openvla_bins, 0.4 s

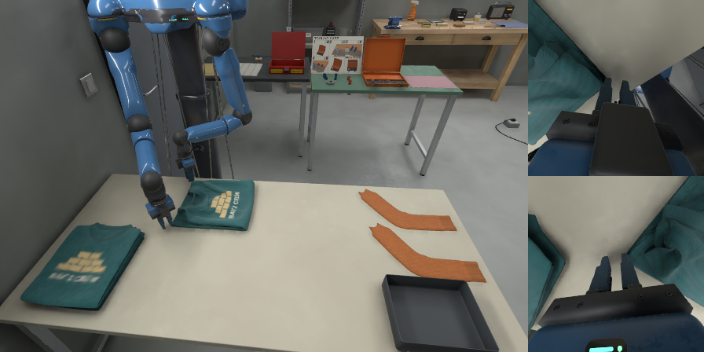R -400 196 1190, 3 78 62, 79 -40 47, 21. L -361 8 1419, 2 79 61, -55 -50 67, 18. Base. Camera 907, -3 -79 -62

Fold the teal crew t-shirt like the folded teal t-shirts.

128 126 127 128 128 128 48 128 127 127 128 127 127 48 128 128 128
